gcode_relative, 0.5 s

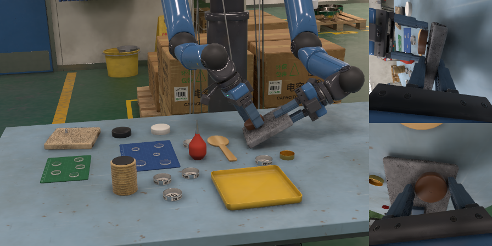R 553 66 856, -3 50 -87, -94 -32 -15, 69. L 570 144 867, 5 -86 -50, -3 50 -87, 23. Base. Camera 2040 -29 1372, -94 -7 -33, -6 100 -3

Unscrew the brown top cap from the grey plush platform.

T1 G91 G1 X-0.8 Y0.5 Z-0.5 A-15.0 B25.2 C-56.4 S68.7
T2 G91 G1 X0.0 Y0.0 Z0.0 A0.0 B0.0 C0.0 S0.0
